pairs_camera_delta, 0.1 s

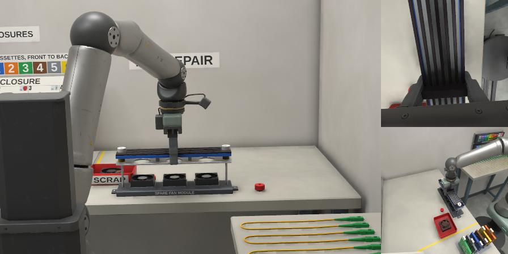R -44 79 1677, 2 98 20, 1 20 -98, 58. Camera 501, -2 -98 -20

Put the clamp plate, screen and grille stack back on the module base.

position x=+0 y=+1 z=+0 grip=-10
